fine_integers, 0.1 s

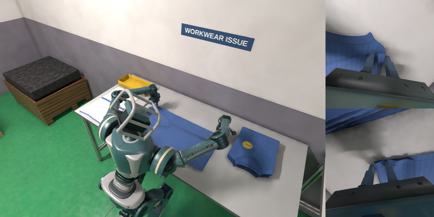R 597 -352 824, 15 1 -99, -99 -1 -15, 30. L 593 273 826, 14 1 -99, 99 1 14, 30. Base. Camera -424 -536 1923, 61 44 -66, 58 -81 0
59711,-35190,82363,-21497,21243,-1483,3015,59268,27317,82592,21407,21688,1590,3018,0,0,0

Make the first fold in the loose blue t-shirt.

60002,-35195,82659,-21441,21182,-1643,3017,59559,27369,82952,21289,21575,1743,3018,-4,0,0
